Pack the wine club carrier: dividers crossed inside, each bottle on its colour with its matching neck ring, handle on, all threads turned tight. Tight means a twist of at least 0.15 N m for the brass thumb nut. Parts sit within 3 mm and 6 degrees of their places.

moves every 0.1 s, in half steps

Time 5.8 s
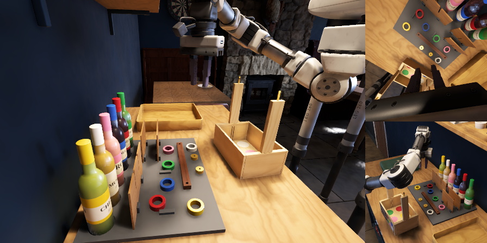C524 R514533377500600500412500548027e564495450

R443518406500472500500e433512418
R439528411501470502500e436520416
R433542420499470503500e442530421
R428552430498472501500e448534425
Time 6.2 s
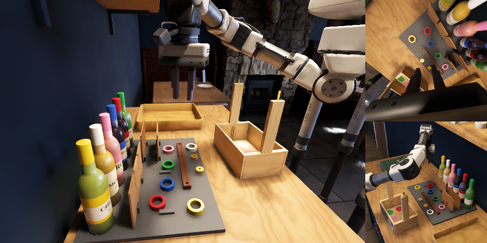C524 R502538358500600500404500528027e551499432

R425562444500472500500e454540429
R423570455501470502500e460546436
R422578466499470503500e469540443
R424580476499472503500e475538447
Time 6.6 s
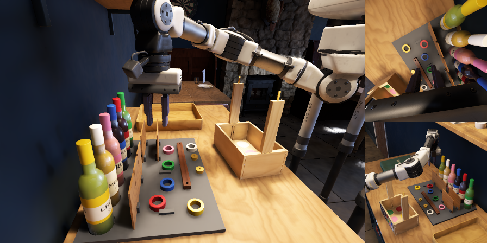C524 R487552348501600500400501508027e542507418

R430574487499474503500e478540455
R440566494500476500500e482542460
R457548498500484500500
R475532500501490502500
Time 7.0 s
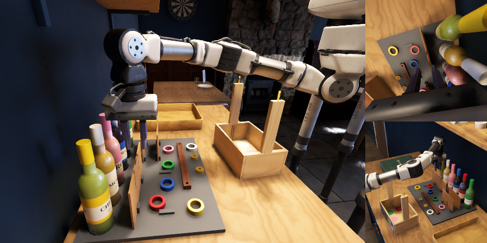C524 R474566345501600500400501491027e538515408

R488514502
R496504501
hold
hold
hold
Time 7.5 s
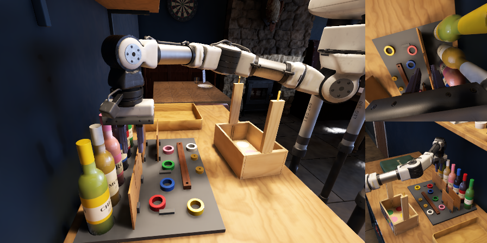C524 R473568345500600501401500489027e538516408

R499518496498498501500
R500538494
R500558494
R500562494499500498500e498526501
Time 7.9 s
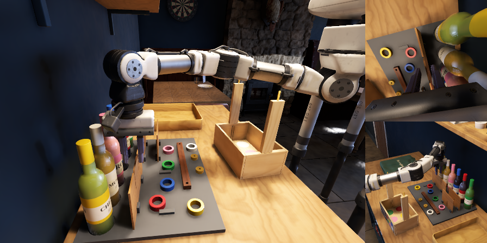C524 R473576344500600500401500488027e537520408

R501554496
R500536500
R500518500
hold
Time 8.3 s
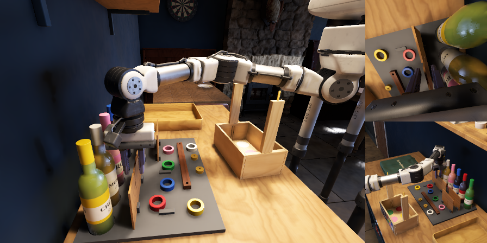C524 R473583344500600500401500488027e537524408

R500500500
R500500500500500500473
hold
hold
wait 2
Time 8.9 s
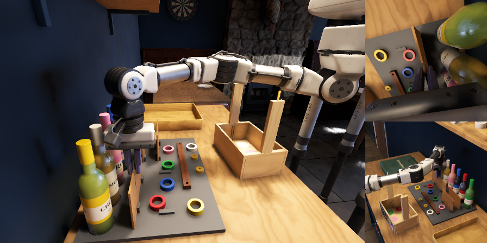C524 R473583344500600500401500488004e537524408

hold
hold
hold
R500482500
R502464499
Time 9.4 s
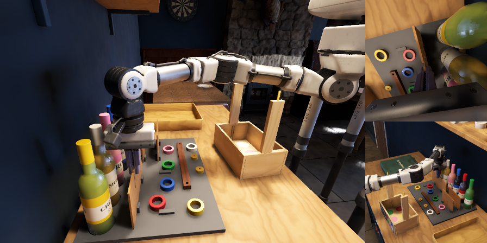C524 R473582343501600500401501488003e537524408

R508454499
R518454498
R540444494500498500500e510462522
R562434489500496500500e512454528
